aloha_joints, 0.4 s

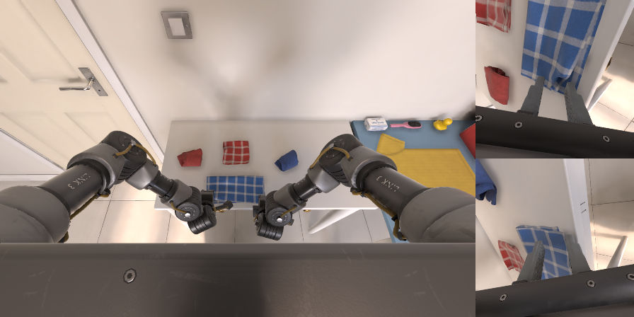R joints 54 4 -141 87 -24 -73 74, 392 -101 790, 64 -1 -77, -77 1 -64, 33. L joints 55 7 -141 87 -13 -70 63, 413 113 791, 64 0 -77, -77 1 -64, 32. Torso joints 943. Base. Head 0 60. Camera 117 0 1622, 50 0 -87, 0 -100 0
[0.965, 0.122, -2.457, 1.527, -0.231, -1.225, 1.093, 0.29, 0.944, 0.061, -2.452, 1.526, -0.419, -1.275, 1.297, 0.30, 0.943, 0.000, 0.000, 0.000, 0.000, 1.046]

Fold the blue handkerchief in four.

[0.962, 0.199, -2.336, 1.641, -0.334, -1.245, 1.063, 0.29, 0.940, 0.153, -2.286, 1.640, -0.554, -1.277, 1.256, 0.30, 0.943, 0.000, 0.000, 0.000, 0.000, 1.046]
